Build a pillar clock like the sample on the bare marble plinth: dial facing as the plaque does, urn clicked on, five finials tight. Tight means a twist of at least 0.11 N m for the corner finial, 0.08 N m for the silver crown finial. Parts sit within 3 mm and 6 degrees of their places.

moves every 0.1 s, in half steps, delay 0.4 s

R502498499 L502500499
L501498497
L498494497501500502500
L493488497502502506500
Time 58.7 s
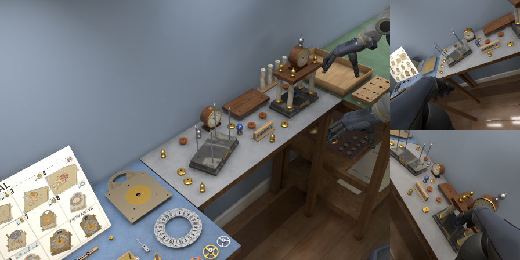C539 R623704578500600500409500541096t515488623i521606624m504606625r487607622l472604602e692712553 L603702480500600500591500459096t515512623i521394624m504394625r487393622l472396602e682696491

L486482497503502508500e482506495
L482476498504502509500e474510491
L477470499505504514500e472510490
L473462497504504517500e466508489
L471456496505506518500e459510487
L471452496505508521500e456512482
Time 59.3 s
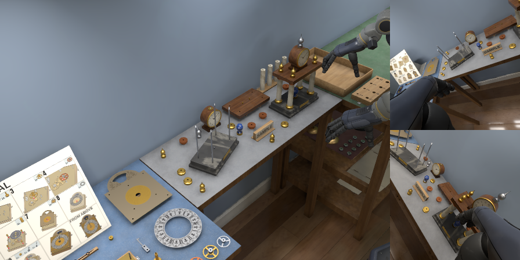C539 R623704579500600500409500541096t515488623i521606624m504606625r487607622l472604602e692712553 L601700480497600501591504459096t515512623i521394624m504394625r487393622l472396602e680696491

L469450494503508522500e452514477
L471446493503510525500e449514472
L475446495499514527500e448516468
L479448495497516527500e448516460
L483450497495516525500e447516454
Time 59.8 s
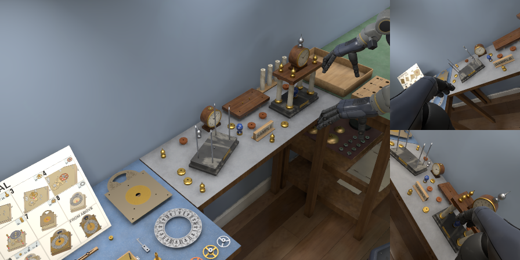C539 R623704579500600500409500541096t515488623i521606624m504606625r487607622l472604602e692712553 L593689481481598506587520454096t515512623i521394624m504394625r487393622l472396602e670699488

L487454499493518525500e448516449
L491458501490520524500e450516445
L495462506489522522500e452512441
L498464511490522521500e454510437
L500466514492522520500e454506434
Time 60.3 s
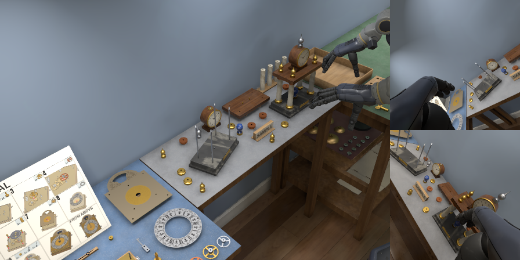C539 R623704578500600500409500541096t515488623i521606624m504606625r487607622l472604602e692712553 L585674480459591508573538443096t515512623i521394624m504394625r487393622l472396602e655703478

L504466519494524519500e454502434
L504468524494524516500e455496431
L505474525495522513500e457492427
L507484527494522509500e462488424
L510496525492522506500e465486422
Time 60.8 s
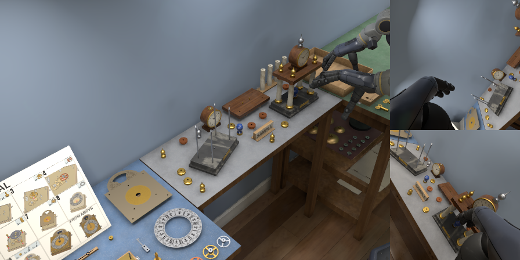C539 R623704578500600500409500541096t515488623i521606624m504606625r487607622l472604602e692712553 L583664483442581509551544426096t515512623i521394624m504394625r487393622l472396602e642706462

L511506519491520501500e470484418
L510520515492518496500e476482417
L508534509490514490500e485480415
L509544499490512485500e491478416
L508552490489510481500e496478417
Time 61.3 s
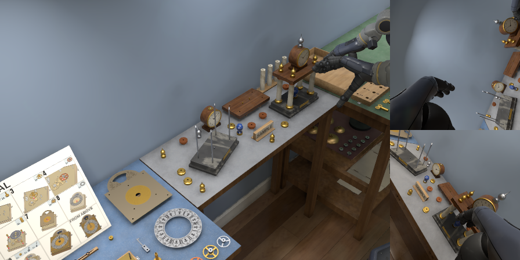C539 R623704578500600500409500541096t515488623i521606624m504606625r487607622l472604602e692712553 L584658490436575516529543414096t515512623i521394624m504394625r487393622l472396602e630703442

L507560483488506479500e502478418
L507564475489502476500e509476421
L508566470491500472500e514476425
L512566465492496471500e517478430
L513566462492494471500e522478436
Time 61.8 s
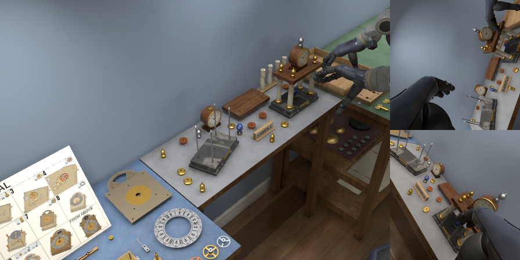C539 R623704578500600500409500541096t515488623i521606624m504606625r487607622l472604602e692712553 L586669492447584515521531407096t515512623i521394624m504394625r487393622l472396602e626697418

L514562461493494473500e523478442
L515556463495492475500e524480450
L515550463495490475500e521482456
L515542465496492476500e520484462
R502500499 L516538470498492480500e520488469
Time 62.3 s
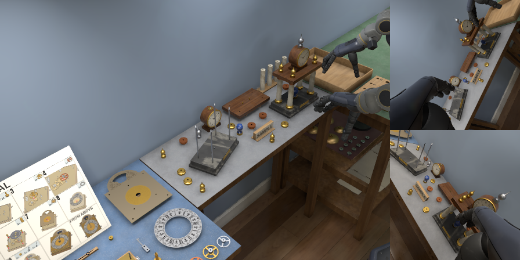C539 R623703578500600500409500541096t515488623i521606624m504606625r487607622l472604602e692712553 L589689483470595506529515405096t515512623i521394624m504394625r487393622l472396602e631691398

L513530474499492484500e516488474
L512522479498494487500e512490482
L510516486499496491500e509494489
L507510493499496496500e504496492
Le501498497
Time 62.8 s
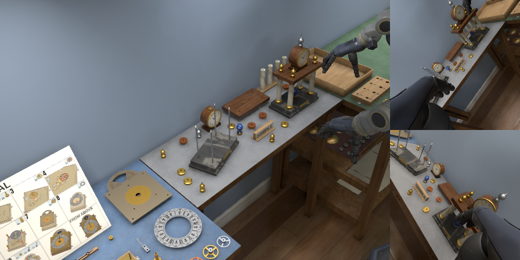C539 R623704578500600500409500541096t515488623i521606624m504606625r487607622l472604602e692712553 L594702473493600501538504408096t515512623i521394624m504394625r487393622l472396602e637687386

L502498499
hold
L503498501
hold
R503496501501500502500
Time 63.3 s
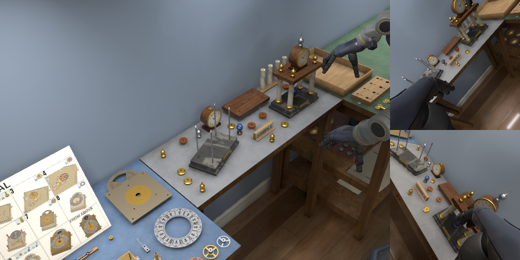C539 R623704578500600500409500541096t515488623i521606624m504606625r487607622l472604602e692712553 L596707469500600500543500410096t515512623i521394624m504394625r487393622l472396602e640685382

R498486501502498506500
R494472502504496509500e499492520
R488456501507496514500e499486534
R486442500508494519500e502482542
R486434497509490520500e505478550
R490430492513488523500e513474557
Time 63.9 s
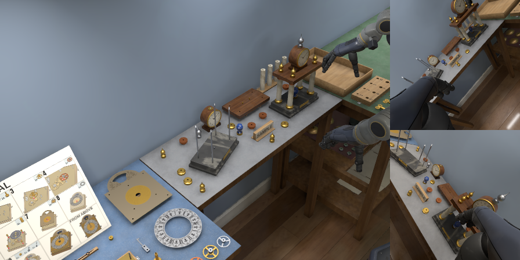C539 R622702578498600500408498540096t515488623i521606624m504606625r487607622l472604602e692712553 L596707469500600500542500409096t515512623i521394624m504394625r487393622l472396602e640685382

R495432486513484523500e520470564
R502440479513482518500e529466570
R510454472512482514500e538460573
R518474466510480508500e549456571
R527494465507480500500e558454567
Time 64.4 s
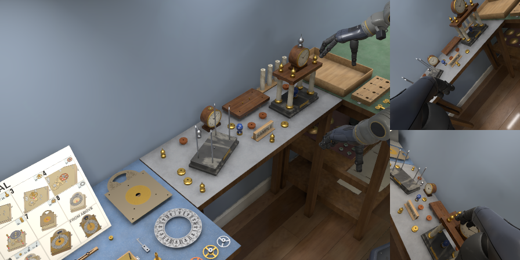C539 R617687578481598509408479532096t515488623i521606624m504606625r487607622l472604602e693707565 L596707469500600500542500409096t515512623i521394624m504394625r487393622l472396602e640685382

R537514465504480495500e566452561
R545534467501482487500e572452555
R554550470496486481500e572452545
R559556473492490478500e574452536
R562558477490492478500e570456527
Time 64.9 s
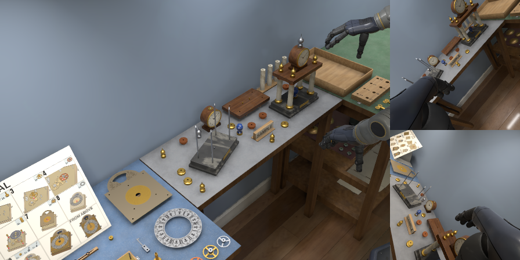C539 R620677570470594515406468512096t515488623i521606624m504606625r487607622l472604602e705695585 L596707469500600500542500409096t515512623i521394624m504394625r487393622l472396602e640685382

R562556481489496476500e562460520
R559550483490500478500e553464514
R551540486490500482500e545470508
R539530490491500487500e531480503
R524518493494500492500e518488502
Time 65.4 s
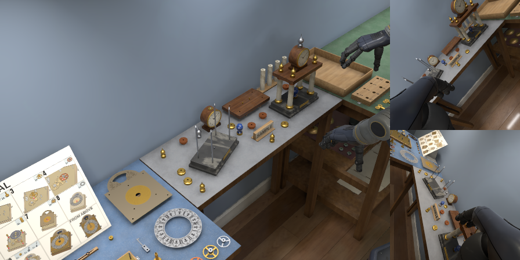C539 R635690562484598508401484501096t515488623i521606624m504606625r487607622l472604602e725683596 L596707469500600500542500409096t515512623i521394624m504394625r487393622l472396602e640685383

R510506498
R504500499499500498500
hold
hold
hold
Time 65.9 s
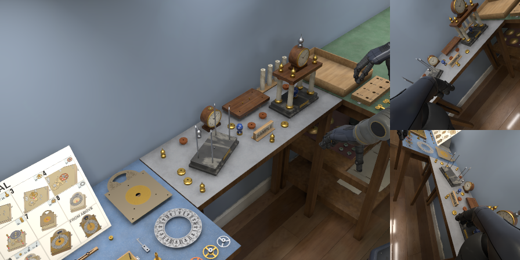C539 R647701558499600500400499502096t515488623i521606624m504606625r487607622l472604602e736676598 L596707469500600500542500409096t515512623i521394624m504394625r487393622l472396602e640685383

hold
hold
R503498498
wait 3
B502501499
B507504498
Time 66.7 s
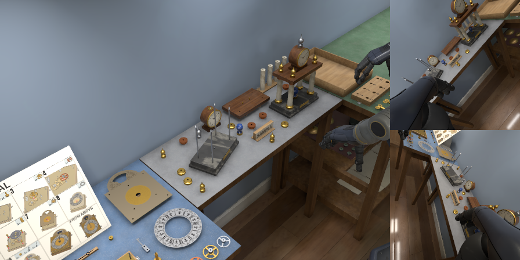C539 R648701558500600500400500502096t515488623i521606624m504606625r487607622l472604602e737676598 L596707469500600500542500409096t515512623i521394624m504394625r487393622l472396602e640685383

B515508497
B522512495
B528516493
B534520492
B539522491
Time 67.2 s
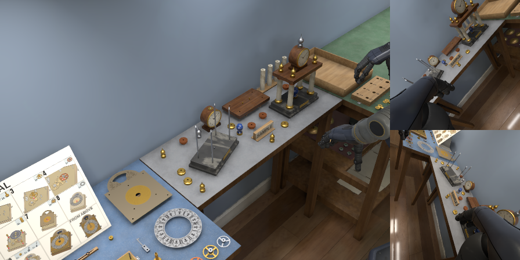C539 R647700558499600500400499502096t515488623i521606624m504606625r487607622l472604602e736676598 L594706470499600500542500409096t515512623i521394624m504394625r487393622l472396602e638685383

B544525490
B548527488
B552529487
B556531487
B558532487
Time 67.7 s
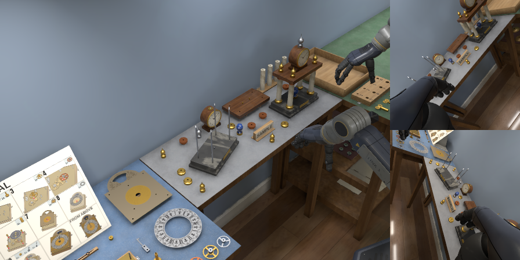C539 R628701559500600500400500505096t515488623i521606624m504606625r487607622l472604602e720676596 L573707472500600500539500408096t515512623i521394624m504394625r487393622l472396602e617685383

B559533486
B560533486
B560533486
B559533486
B557532486
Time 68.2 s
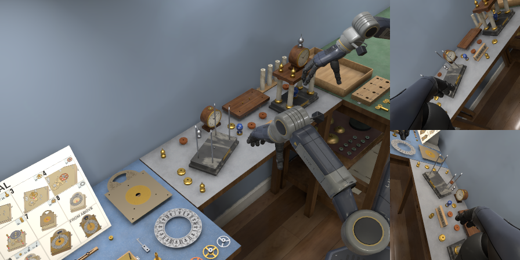C539 R597701560500600500400500510096t515488623i521606624m504606625r487607622l472604602e692676593 L538707477500600500535500406096t515512623i521394624m504394625r487393622l472396602e579685386

B555530487
B552529488
B548527488
B543524489
R506498500 B537521491
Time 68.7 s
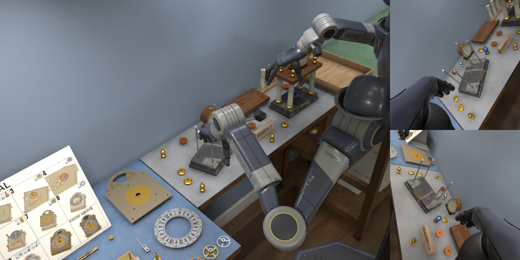C539 R565701564500600500401500515096t515488623i521606624m504606625r487607622l472604602e662676592 L501707484500600500530500404096t515512623i521394624m504394625r487393622l472396602e537685391

B532518493
B526515494
B520511495
B513507497
B506503499
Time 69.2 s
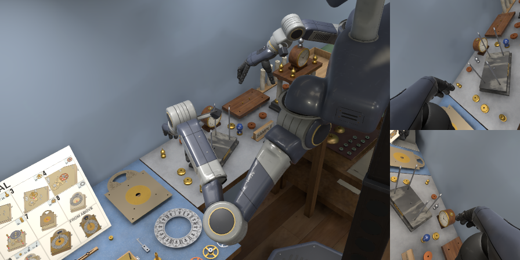C539 R541701568500600500402500519096t515488623i521606624m504606625r487607622l472604602e638676592 L474707490500600500526500403096t515512623i521394624m504394625r487393622l472396602e505685396

hold
hold
hold
hold
hold
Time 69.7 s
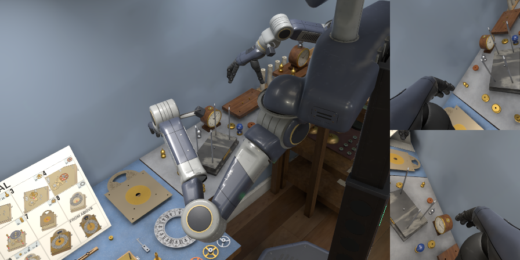C539 R533701570500600500402500520096t515488623i521606624m504606625r487607622l472604602e629676592 L465707492500600500525500403096t515512623i521394624m504394625r487393622l472396602e493685399

hold
hold
hold
hold
Rr500497501
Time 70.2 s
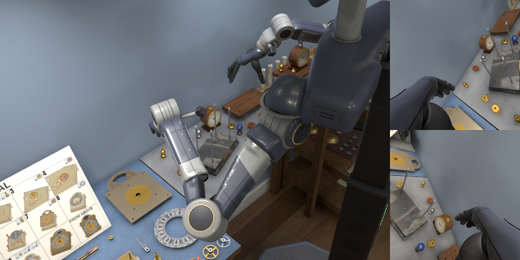C539 R534701570500600500402500520096t515488623i521606624m504606625r487607622l472604602e629676592 L466707493500600500525500403096t515512623i521394624m504394625r487393622l472396602e493685399

Ri501500500m501500500r500476499l501488505
Ri502500500m502500500r501442481l505457504
Ri502500500r502440455l507437480
Rr502463451l505450456
Rl503479458
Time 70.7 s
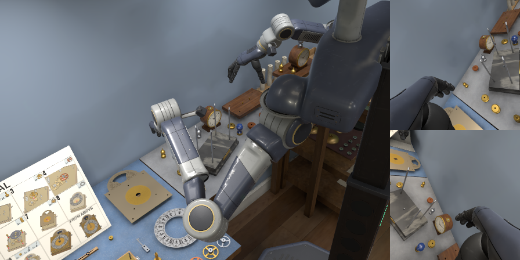C539 R534701570500600500402500521096t515488623i521606624m504606625r488605622l472604602e629676592 L466707493500600500525500403096t515512623i521394624m504394625r487393622l472396602e493685399

Rr501499489
Rl500502493
R501504499t500505501i501491501m500494500r500500495l500501496
R499516499t500512501i501485501m500488500
R497526497503500500500t500512501i500486500m500488500
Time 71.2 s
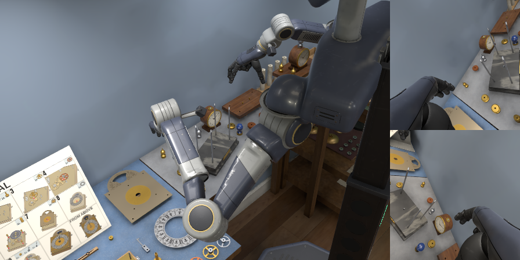C539 R534701570500600500402500521096t515488623i523606624m506606625r489540572l479538565e629676592 L466707493500600500525500403096t515512623i521394624m504394625r487393622l472396602e493685399

R497530497504500499500t500513500i500489500m500488500
R496532496t500512500i500488500m500488500
R496532496503502500500t500513500i500487500m500488500
R497532497503502500500t500513500i500488500m500488500
R497532497503500500500t500511500i500495500m500488500
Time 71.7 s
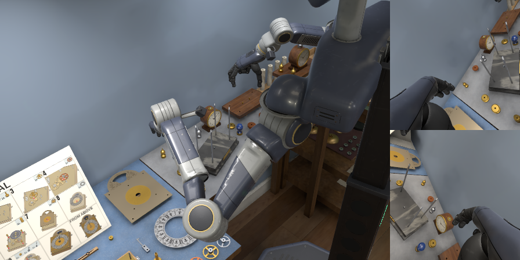C539 R533705570500600501402500520077t515500624i524590625m506594625r490540566l478539560e629678591 L466707493500600500525500403096t515512623i521394624m504394625r487393622l472396602e493685399

R497532497503500500500t500503500i500496500m501495500
R497532497504502499500t500502500m501496500e497510497
R497532497t500499500i500499500m500499500
R497532497503500500500t500508499i499496500m500495499r500501498l500500499
R497532497504500501500t500503500i500499500m500499500r500501500l501500500
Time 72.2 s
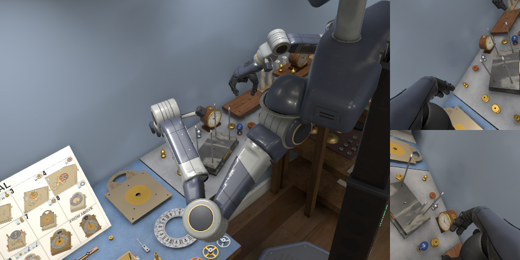C539 R532714569501600503402500521042t515518624i524575625m506575625r490540566l478539560e628682589 L466707493500600500525500403096t515512623i521394624m504394625r487393622l472396602e493685399

R497530497t500509499i500496499m500495499r500500499l501500499
R496530496503502500500t500499500i500502500m500501500r500500501l500499500
R496532496t500498500i500502500
R497534497503500500500l500500501
R499532499504500499500
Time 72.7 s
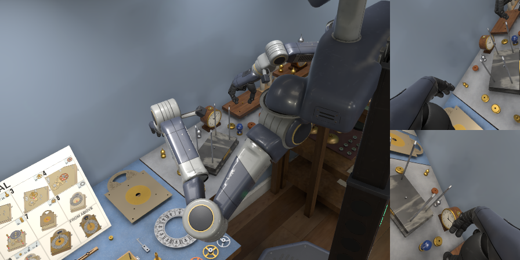C539 R530723569501600507402500522034t515522624i523571625m506572625r490540566l479539559e628686587 L466707493500600500525500403096t515512623i521394624m504394625r487393622l472396602e493685399

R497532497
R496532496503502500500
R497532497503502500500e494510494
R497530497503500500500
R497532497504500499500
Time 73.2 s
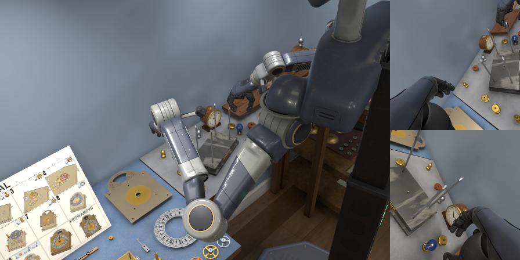C539 R529733568503600509403500523036t515521624i523572625m506572625r490540566l478539560e628691584 L466707493500600500525500403096t515512623i521394624m504394625r487393622l472396602e493685399

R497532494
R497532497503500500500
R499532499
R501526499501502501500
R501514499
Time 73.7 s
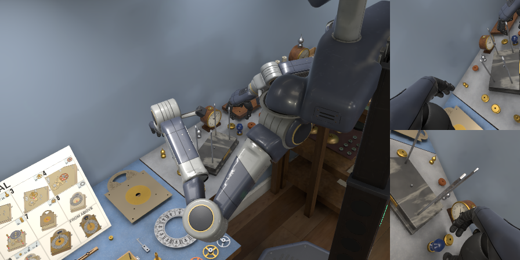C539 R528742568503599512403501523036t515521624i523572625m506572625r490540566l478539560e626694582 L466707493500600500525500403096t515512623i521394624m504394625r487393622l472396602e493685399

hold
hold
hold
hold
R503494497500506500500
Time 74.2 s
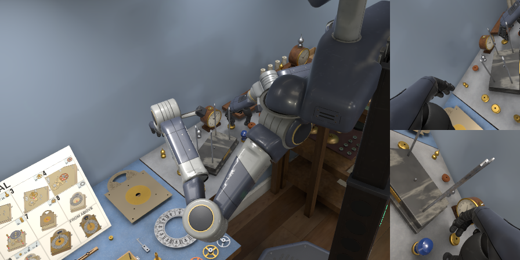C539 R527748568503599513403500524036t515521624i523572625m506572625r490540566l478539560e626697579 L466707492500600500525500403096t515512623i521394624m504394625r487393622l472396602e493685399

R504492493501514499500
R504490490501522499500
R503486486500528500500
R504488482499532499500
R505492477500534497500
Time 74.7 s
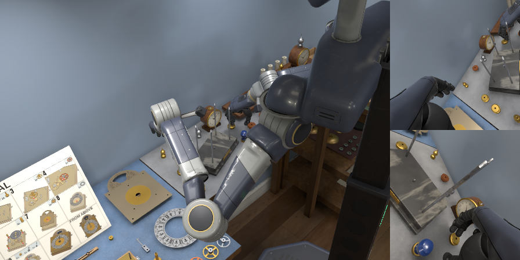C539 R527748567504599513404500527036t515521624i523572625m506572625r490540566l478539560e626698579 L466707493500600500525500403096t515512623i521394624m504394625r487393622l472396602e493685399

R507494476501536499500
R508496474501536501500
R511498474501534501500
R514502477501530501500e477522469
R510512484501522501500e486512480
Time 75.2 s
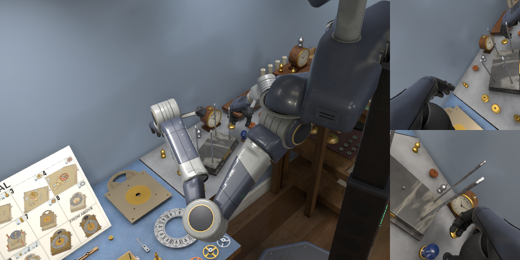C539 R528745563509599511416501554036t515521624i523572625m506572625r490540566l478539560e620707571 L466707492500600500525500403096t515512623i521394624m504394625r487393622l472396602e493685399

R507520490500512500500
hold
hold
R501500499
hold
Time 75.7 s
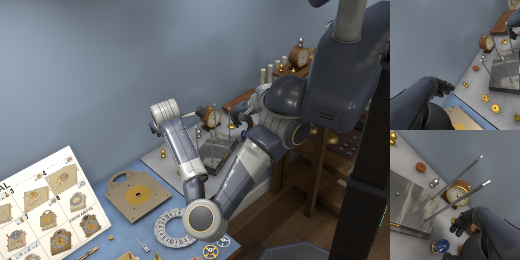C539 R530747557510599509433500574036t515521624i523572625m506572625r490540566l478539560e614714562 L466707492500600500525500403096t515512623i521394624m504394625r487393622l472396602e493685399

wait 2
Re496496510
Re488486530
Re482476544
Re479472547
Re485478533
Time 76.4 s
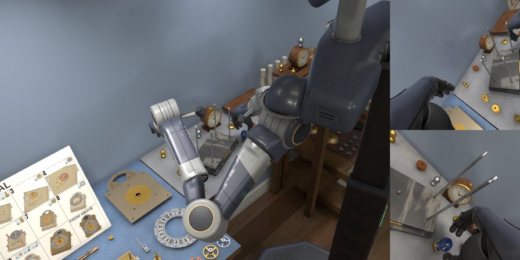C539 R530748556510599509434500575036t515521624i523572625m506572625r490540566l478539560e614714562 L466707492500600500525500403096t515512623i521394624m504394625r487393622l472396602e493685399

hold
hold
R503500500
hold
hold
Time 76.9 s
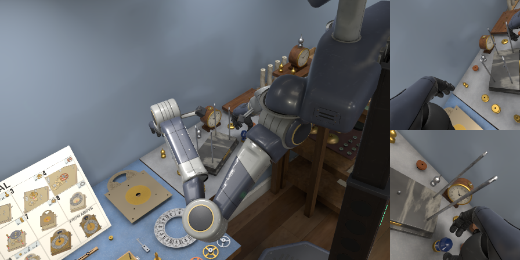C539 R530748557510599509434500575036t515521624i523572625m506572625r490540566l478539560e610709571 L466707493500600500525500403096t515512623i521394624m504394625r487393622l472396602e492685399

R501512501500502500500
R501524501
R501526501
R501522501
R503512500
hold
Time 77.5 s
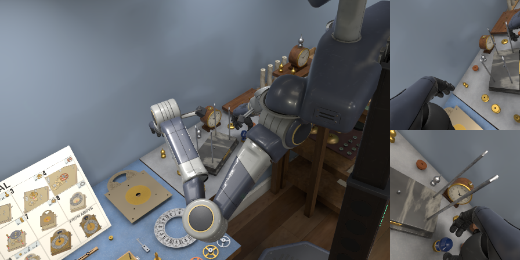C539 R530749557511599509434500575036t515521624i523572625m506572625r490540566l478539560e610709571 L466707492500600500525500403096t515512623i521394624m504394625r487393622l472396602e493685399

hold
Rt500504500i500497500m500497500
Rt500505500i500496500m500496500
Ri500496500m500496500
Rt500504500i500496500m500496500
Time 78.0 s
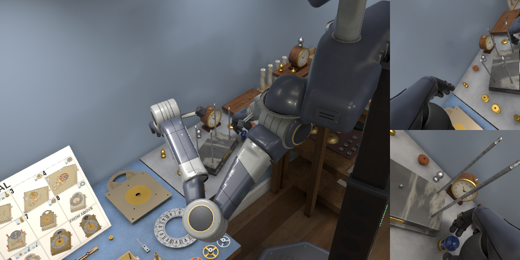C539 R530754557511599509434500576036t515521624i523572625m506572625r490540566l478539560e611709571 L466707492500600500525500403096t515512623i521394624m504394625r487393622l472396602e493685399

Rt500503500i500496500m500496500
Rt500503500i500496500m500496500
Rt500503500i500496500m500496500
Rt500499500i500496500m500496500
Rt500504499i500499499m500498499
Rt501515496i499494498m499494497r500500498l500500498
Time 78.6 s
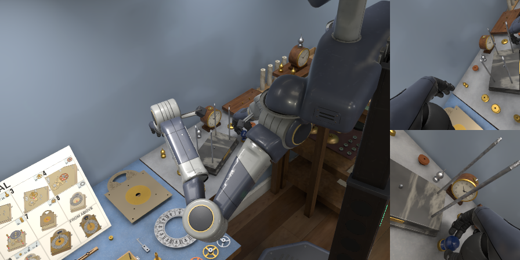C539 R530754557511599509434500575024t515527624i523566625m506566625r490540566l478539560e611709571 L466707492500600500525500403096t515512623i521394624m504394625r487393622l472396602e493685399

Rt502526491i498490496m499491495r500500497l501500497
Rt503528490i498488496m499488495
R501498499t502526490i498487496r500500497l501501497
R504486496r500500497
R508472486m500487495l501500498
